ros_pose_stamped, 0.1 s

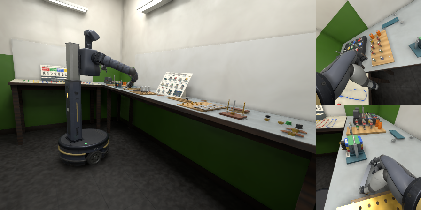R 540 -36 833, -43 37 -82, 65 76 0, 58, tips 15 -3 124, 15 96 125, 6 43 74, -10 40 66, -22 39 60. L 454 395 1027, 0 0 -100, -99 -15 0, 62, tips 15 5 125, 15 -99 126, 6 -44 74, -10 -40 66, -21 -39 60. Base. Camera -721 -1656 1025, 76 62 -19, 64 -76 8
right_pose: {position: {x: 0.5400, y: -0.0363, z: 0.8332}, orientation: {x: -0.332, y: -0.895, z: -0.103, w: 0.280}}
right_gripper: {position: 0.0578}
right_thumb: {thumb_x: 0.0155, thumb_y: -0.0034, thumb_z: 0.1242}
right_index: {index_x: 0.0152, index_y: 0.0955, index_z: 0.1252}
right_middle: {middle_x: 0.0062, middle_y: 0.0433, middle_z: 0.0739}
right_ring: {ring_x: -0.0098, ring_y: 0.0405, ring_z: 0.0658}
right_little: {little_x: -0.0216, little_y: 0.0391, little_z: 0.0597}
left_pose: {position: {x: 0.4540, y: 0.3949, z: 1.0272}, orientation: {x: 0.758, y: -0.653, z: 0.001, w: 0.001}}
left_gripper: {position: 0.0619}
left_thumb: {thumb_x: 0.0146, thumb_y: 0.0055, thumb_z: 0.1245}
left_index: {index_x: 0.0149, index_y: -0.0992, index_z: 0.1256}
left_middle: {middle_x: 0.0062, middle_y: -0.0436, middle_z: 0.0740}
left_ring: {ring_x: -0.0098, ring_y: -0.0401, ring_z: 0.0659}
left_little: {little_x: -0.0210, little_y: -0.0387, little_z: 0.0599}
base: {forward: 0.0000, left: 0.0000, turn_left: 0.000}

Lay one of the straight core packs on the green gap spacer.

right_pose: {position: {x: 0.5399, y: -0.0362, z: 0.8329}, orientation: {x: -0.332, y: -0.895, z: -0.103, w: 0.280}}
right_gripper: {position: 0.0397}
right_thumb: {thumb_x: 0.0147, thumb_y: 0.0100, thumb_z: 0.1250}
right_index: {index_x: 0.0152, index_y: 0.0819, index_z: 0.1260}
right_middle: {middle_x: 0.0062, middle_y: 0.0433, middle_z: 0.0719}
right_ring: {ring_x: -0.0098, ring_y: 0.0405, ring_z: 0.0638}
right_little: {little_x: -0.0206, little_y: 0.0391, little_z: 0.0577}
left_pose: {position: {x: 0.4541, y: 0.3950, z: 1.0272}, orientation: {x: 0.758, y: -0.653, z: 0.001, w: 0.001}}
left_gripper: {position: 0.0612}
left_thumb: {thumb_x: 0.0147, thumb_y: 0.0050, thumb_z: 0.1245}
left_index: {index_x: 0.0150, index_y: -0.0988, index_z: 0.1255}
left_middle: {middle_x: 0.0062, middle_y: -0.0436, middle_z: 0.0741}
left_ring: {ring_x: -0.0098, ring_y: -0.0400, ring_z: 0.0659}
left_little: {little_x: -0.0208, little_y: -0.0387, little_z: 0.0599}
